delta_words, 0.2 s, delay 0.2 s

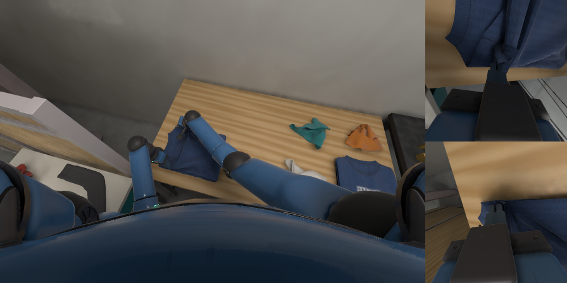R -165 809 503, -33 88 33, 90 41 -18, 4. L -232 807 277, 31 95 -6, 92 -32 -24, 3. Base. Head 0 63. Camera 1653, 0 89 45, 100 0 0

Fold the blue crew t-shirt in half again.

R left 8 down 7 away 3 tipleft 1 close 1 L left 10 down 7 away 2 tipnear 1 tipright 1 open 2 B500500500
